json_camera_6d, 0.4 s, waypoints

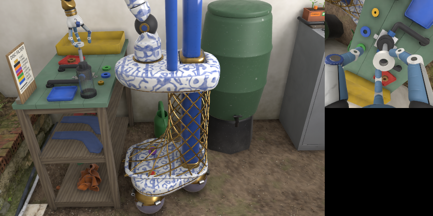R -445 -361 1590, 17 84 52, -99 13 11, 63, tips 0 -47 147, 31 17 148, -33 17 147. Base. Camera 1528, -3 -85 -53
{"arm": {"position": [-0.445, -0.361, 1.590], "rotation": [-0.029, 0.531, -0.847, -0.985, 0.128, 0.114], "gripper": 0.063, "thumb": [0.000, -0.047, 0.147], "index": [0.031, 0.017, 0.148], "middle": [-0.033, 0.017, 0.147]}, "base": [0.000, 0.000, 0.000]}

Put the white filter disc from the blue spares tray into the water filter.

{"arm": {"position": [-0.445, -0.329, 1.609], "rotation": [-0.030, 0.531, -0.847, -0.985, 0.127, 0.114], "gripper": 0.049, "thumb": [0.000, -0.047, 0.147], "index": [0.022, 0.016, 0.146], "middle": [-0.023, 0.016, 0.145]}, "base": [0.000, 0.000, 0.000]}
